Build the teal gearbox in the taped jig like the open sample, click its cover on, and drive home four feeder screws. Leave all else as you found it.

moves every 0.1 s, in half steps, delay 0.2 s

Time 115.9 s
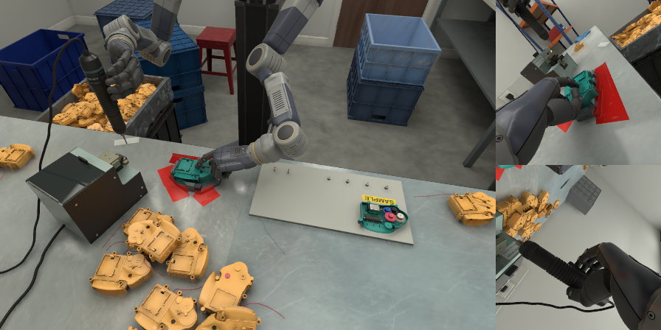C546 R424585389461507408592501461038t516521624i521575625m504573626r488572622l472571609e417616511 L481650386463593501593537496000t532422595i529390621m505460564r490463559l478463554e514602455

Rt498510498l500502500
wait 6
R498504497500500503500
R497510492499500506500
R496512491499500506500
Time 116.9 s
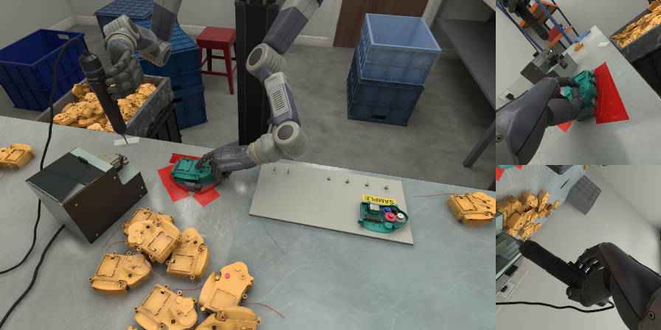C546 R424585389461507408592501461038t516521624i521575625m504573626r488572622l472576609e417616511 L481650386463593501593537497000t532422595i529390621m505460564r490463559l478463554e514602455

R496512491499500506500
R497516492499500506500
R498516494498500504500
R498514497
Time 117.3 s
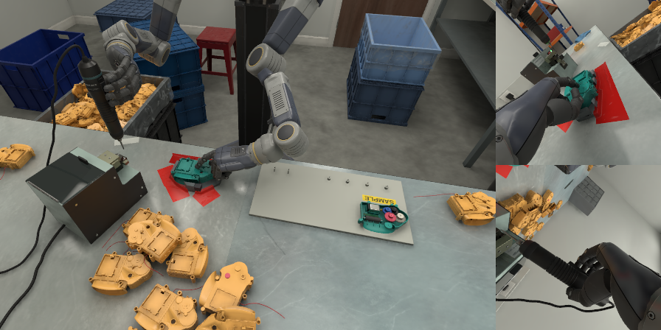C546 R423588387461505408592505461038t516521624i521575625m504573626r488572622l472576609e417616511 L481650386463593501593537497000t532422595i529390621m505460564r490463559l478463554e514602455

R500512500
R503508500
hold
hold
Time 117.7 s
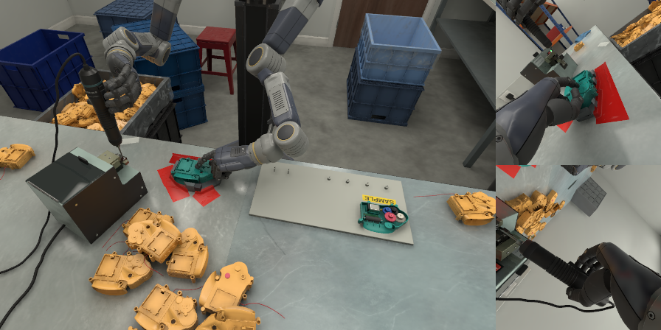C546 R422591386461504408592506461038t516521624i521575625m504573626r488572622l472576609e417616512 L481650386463593501593537497000t532422595i529390621m505460564r490463559l478463554e514602455

hold
R504500502
R504502502
R504504502
R501504502
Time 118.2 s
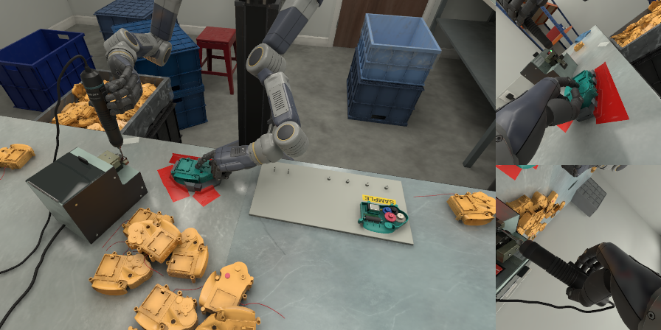C546 R423592386461504408592506461038t516521624i521575625m504573626r488572622l472576609e418617512 L481650386463593501593537497000t532422595i529390621m505460564r490463559l478463554e514602455

R501502502
Li498514505
R503496500
R503492500
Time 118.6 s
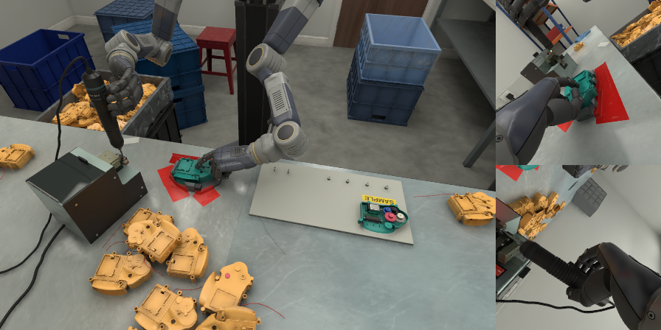C546 R423593386461504408592506461038t516522624i521575625m504573626r488572622l472576609e418617513 L481650386463593501593537497000t532422595i529390621m505460564r490463559l478463554e514602455

R501484502 Li499512504
R500480500
R500478500
R504478502
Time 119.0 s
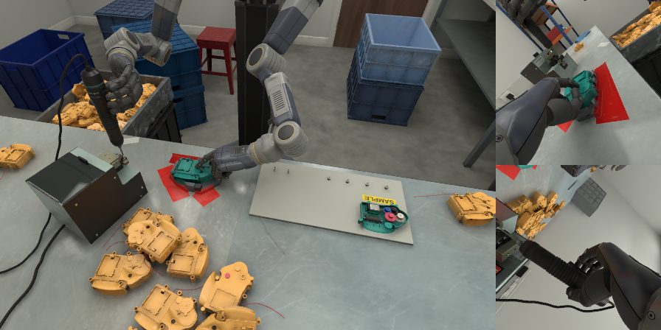C546 R423591386461504408592506461038t516521624i521575625m504573626r488572622l472576609e418617512 L481650386463593501593537496000t532422595i529390622m505460564r490463559l478463554e515602455

R505474504
R511472505 Li499512503
R526480513
R542492525500498500500
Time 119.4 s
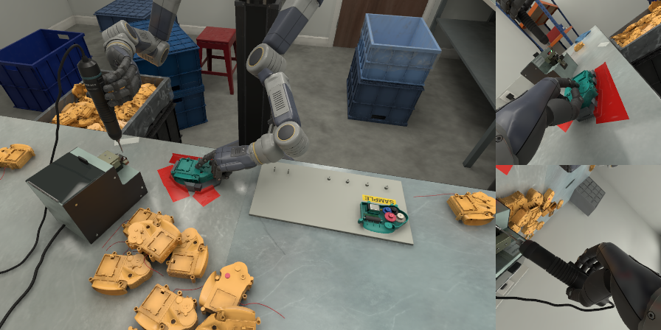C546 R423586386461504408592506461038t516521624i521575625m504573626r488572622l472576609e416616510 L481650386463593501593537496000t532422595i529390622m505460564r490463559l478463554e515602455

R557502533 Li498514503
R568508538
R575514540
R576516542
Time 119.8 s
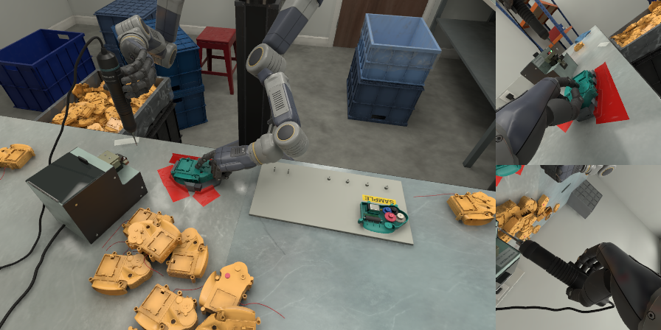C546 R433585392462504408592506462038t516521624i521575625m504573626r488572622l472576609e422619512 L481650386463593501593537496000t532422595i529390621m505460564r490463559l478463554e515602455

R576512539 Li499514504
R576512535e655496533
R577518527e633482536
R584524515e595476538
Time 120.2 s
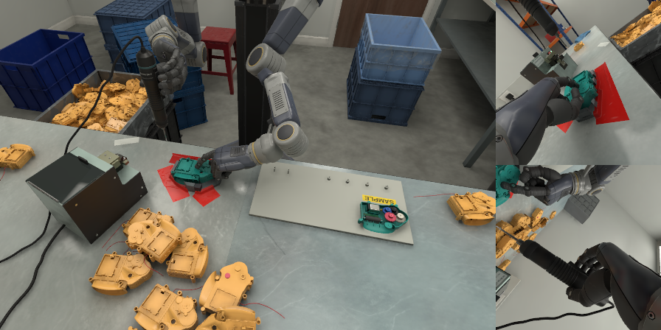C546 R449588400462503408592506462038t516522624i521575625m504573626r488572622l472576609e449624519 L481650387463593501593537496000t532422595i528391621m505460564r490463559l478463554e514602455

R579522498e558482523
R573524486e535488508
R559528480e521492502
R546532482e514494502
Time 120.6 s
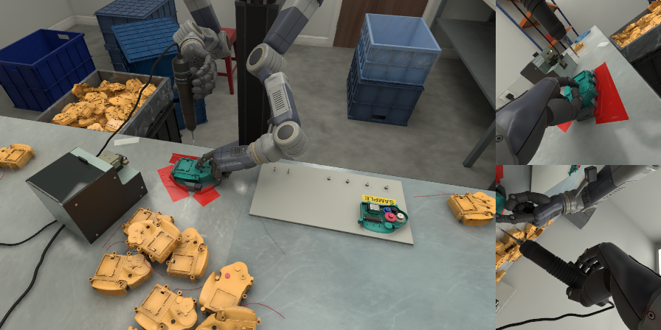C546 R467593402462504408592506462038t516522624i521575625m504573626r488572622l472576609e472619527 L481650387463593501593537497000t532422595i529390621m505460564r490463559l478463554e514602455

R529534489 Li499515505
R515534497
R503526500
R501518502
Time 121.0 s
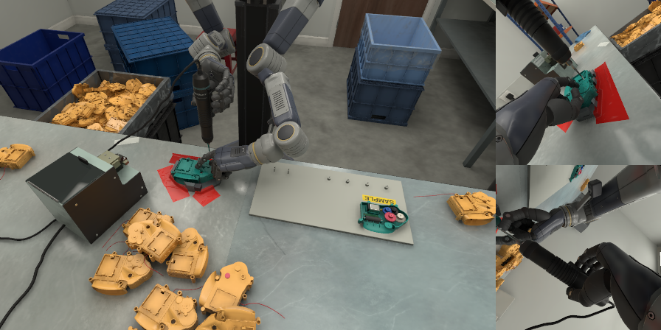C546 R476601399462504408592506462038t516522624i521575625m504573626r488572622l472576609e476618528 L481650386463593501593537497000t532422595i529390621m505460564r490463559l478463554e514602455

R500510500
hold
hold
R500498503
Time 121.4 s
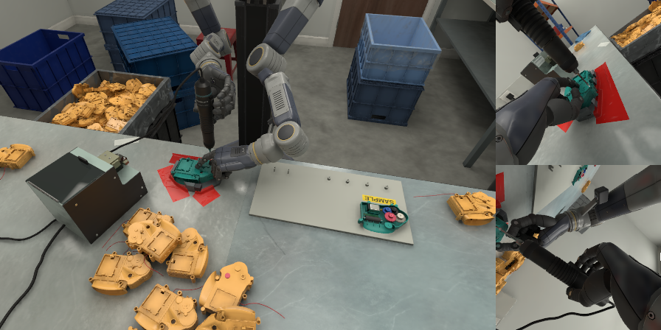C546 R476604398462504408592506462038t516522624i521575625m504573626r488572622l472576609e472619529 L481650386463593501593537497000t532422595i529390622m505460564r490463559l478463554e514602455

Li499514504
hold
hold
R501500502
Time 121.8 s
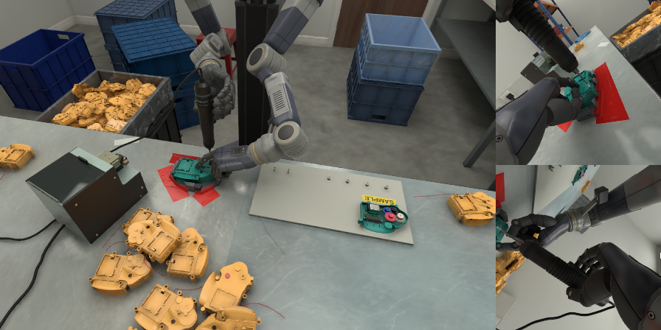C546 R476604398462504408592506462038t516522624i521575625m504573626r488572622l472576609e472619529 L481650386463593501593537497000t532422595i529390622m505460564r490463559l478463554e514602455

R501504502 Li498514503
R501508502
R501508502
R500508500
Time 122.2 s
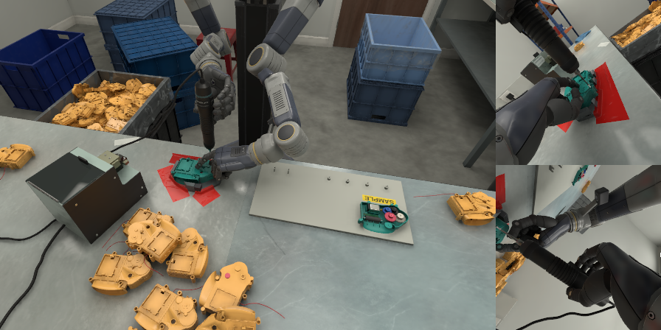C546 R476605399462504408592506462038t516522624i521575625m504573626r488572622l472576609e472619529 L481650386463593501593537497000t532422595i529390621m505460564r490463559l478463554e514602455

R498508501 Li499515504
R500508503
R501508502
hold
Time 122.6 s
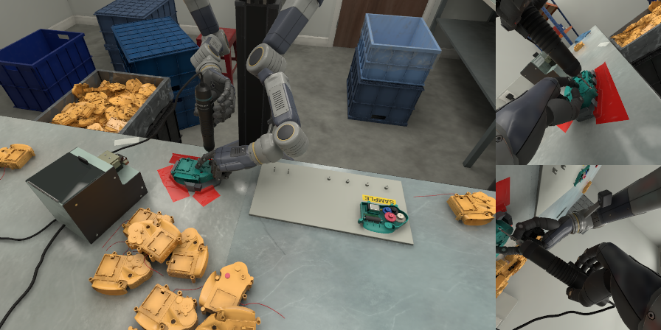C546 R476607398462504408592506462038t516522624i521575625m504573626r488572622l472576609e471619530 L481650386463593501593537496000t532422595i529391621m505460564r490463559l478463554e514602455

hold
hold
hold
R501500502
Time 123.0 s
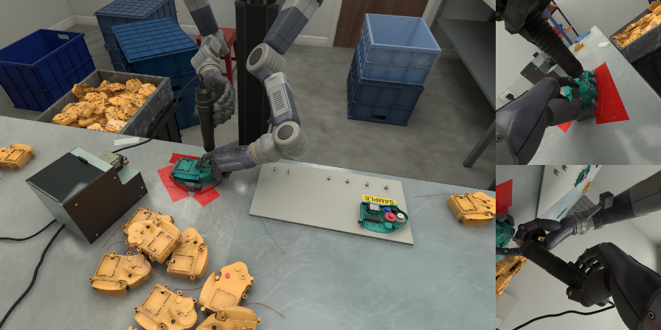C546 R476608398462504408592506462038t516522624i521575625m504573626r488572622l472576609e470619530 L481650386463593501593537497000t532422595i529391621m505460564r490463559l478463554e514602455

Li499515505
hold
Li499515505
hold
Li498514504
R498502501t500510498i500495499m500497499l500494500
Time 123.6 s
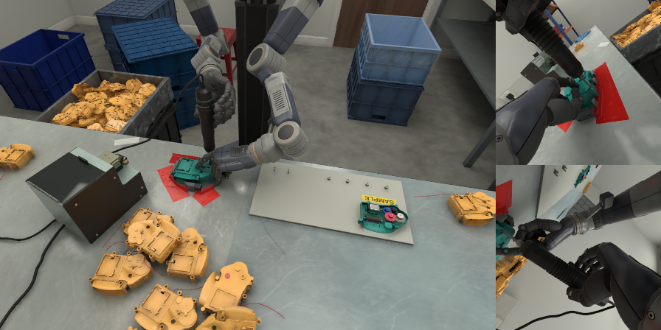C546 R476608399462504408592506462038t516522624i521575625m504573626r488572622l472576609e470619530 L481650386463593501593537497000t532422595i529390622m505460564r490463559l478463554e514602455

Rt501524494i500487498m500493498r500497499 Li499513504
R500504500t503536487i499481495m500489497r500495499
Rt503536486i499481495 Li499513503
R501504502t504535486i499482495m501488496r500494499l500498500 Li499513503
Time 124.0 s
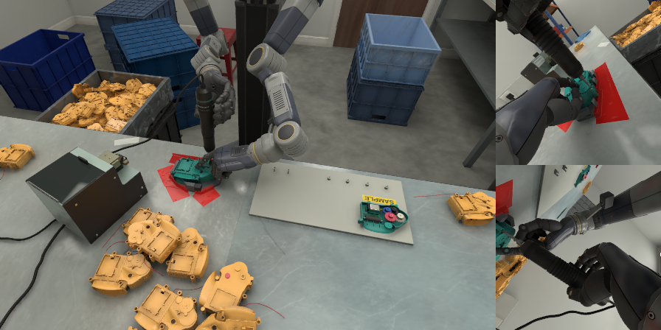C546 R476608399462504408592506462033t515524624i521572625m504572625r488572622l472571609e469619530 L481650386463593501593537497000t532422595i529390622m505460564r490463559l478463554e515602455

R501506502
R501508502
R500510500 Li499513504
R500512500
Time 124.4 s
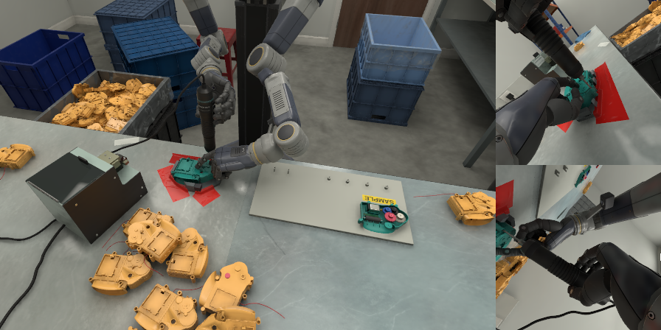C546 R476608399462503408592506462032t515525624i520572625m504572625r487573622l472569609e469619530 L481650387463593501593537497000t532422595i529390621m505460564r490463559l478463554e515602455

R502512499
R502514499
hold
Li499514504
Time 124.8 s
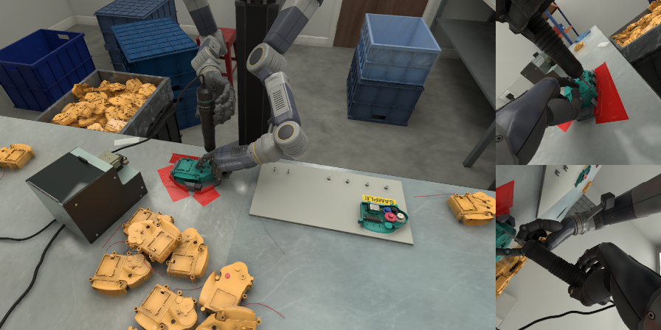C546 R476609399462503408592505462032t514525624i520572625m504572625r487573622l472569609e468620530 L481650387463593501593537497000t532422595i529390621m505460564r490463559l478463554e515602455

hold
hold
hold
hold
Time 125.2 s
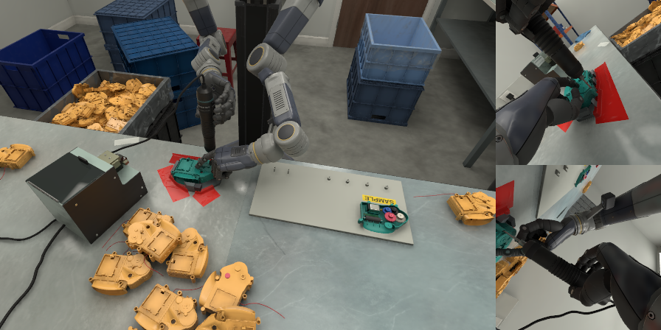C546 R476609399462503408592505462032t513525624i520572625m504572625r487573622l472569609e468620530 L481650387463593501593537497000t532422595i529390621m505460564r490463559l478463554e515602455

hold
hold
Rt507535486r501493498
hold
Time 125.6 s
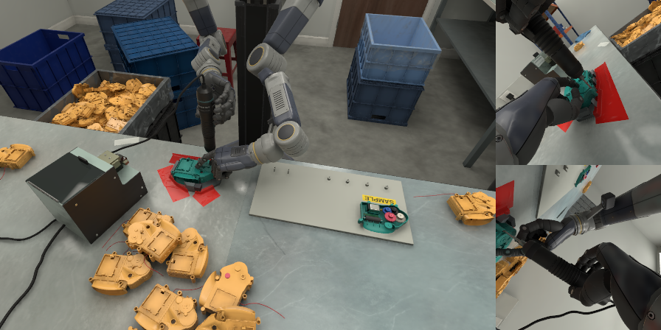C546 R476609399462503408592505462032t513525624i520572625m504572625r487573622l472569609e468620530 L481650387463593501593537497000t532422595i529390621m505460564r490463559l478463554e515602455

hold
hold
hold
hold
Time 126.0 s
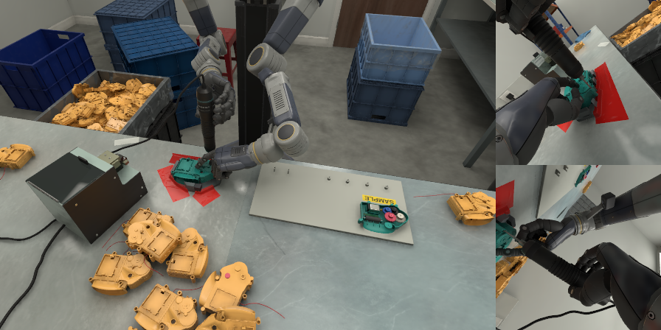C546 R476609399462503408592505462032t514525624i520572625m504572625r487573621l472569609e468620530 L481650387463593501593537497000t532422595i529390621m505460564r490463559l478463554e515602455

hold
hold
hold
hold
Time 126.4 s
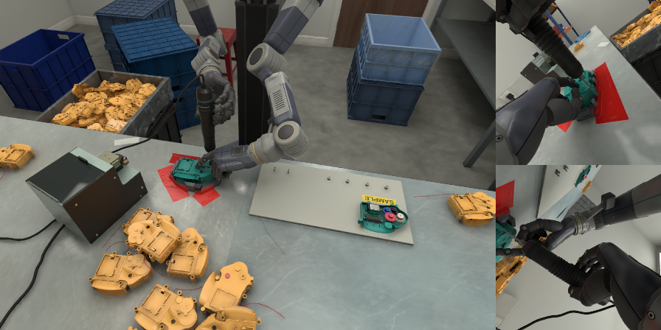C546 R476609399462503408592505462032t514525624i520572625m504572625r487572621l472569609e468620530 L481650387463593501593537497000t532422595i529390621m505460564r490463559l478463554e515602455

Rt508535486m500488497 Li499515504
hold
hold
Li499514504
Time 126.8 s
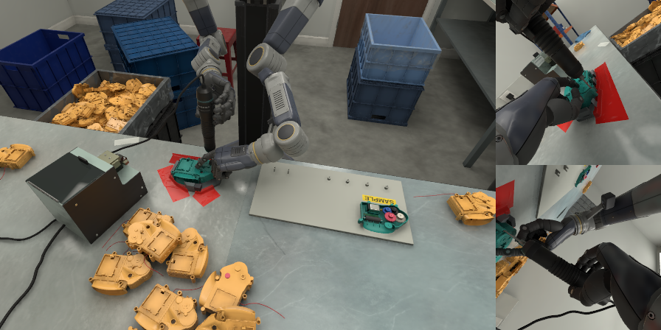C546 R476609399462503408592505462032t514525624i520572625m503572625r487572621l472569609e468620530 L481650387463593501593537497000t532422595i529390621m505460564r490463559l478463554e515602455

hold
hold
hold
hold
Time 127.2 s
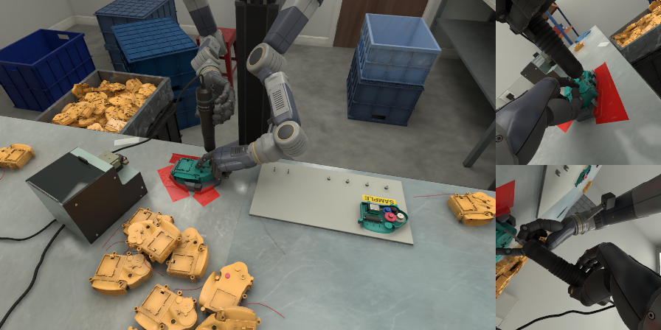C546 R476609399462503408592506462032t514525624i520572625m503572625r487572621l472569609e468620530 L481650387463593501593537497000t532422595i529390621m505460564r490463559l478463554e515602455

hold
hold
hold
hold
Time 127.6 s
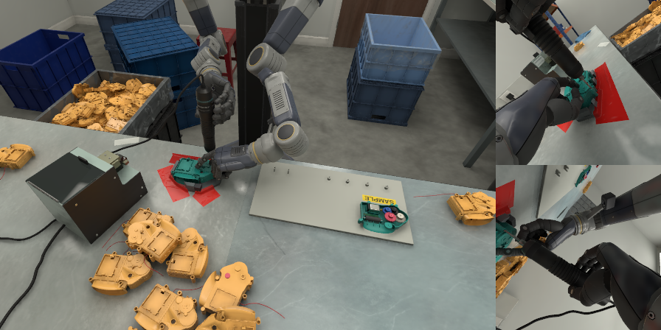C546 R476609399462503408592506462032t514525624i520572625m503572625r487572621l472569609e468620530 L481650387463593501593537497000t532422595i529390621m505460564r490463559l478463554e515602455

hold
hold
hold
hold
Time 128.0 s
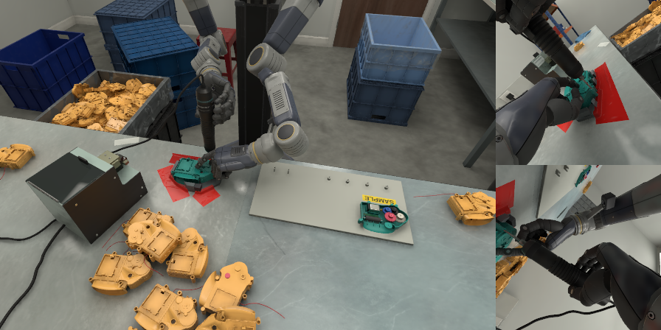C546 R476609399462503408592506462032t514525624i520572625m503572625r487572621l472569609e468620530 L481650387463593501593537497000t532422595i529390621m505460564r490463559l478463554e515602455

Li499513504
hold
hold
hold
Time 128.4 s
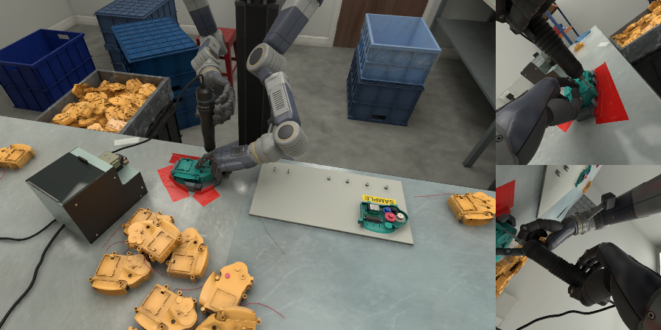C546 R476609399462503408592506462032t514525624i520572625m503572625r487572621l472569609e468620530 L481650387463593501593537497000t532422595i529390621m505460564r490463559l478463554e515602455

hold
hold
hold
Rt509535486i501483496
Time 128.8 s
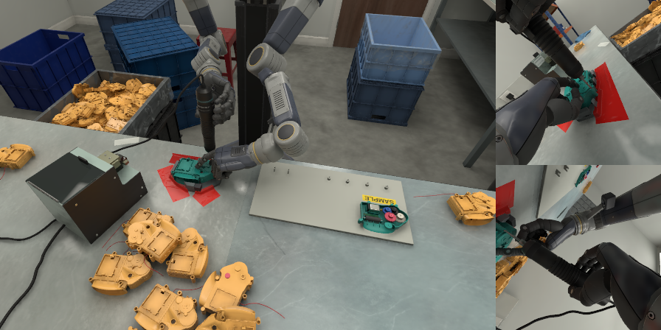C546 R476609399462503408592506462032t514525624i520572625m503572625r487572621l472569609e468620530 L481650387463593501593537497000t532422595i529390621m505460564r490463559l478463554e515602455

hold
hold
hold
hold
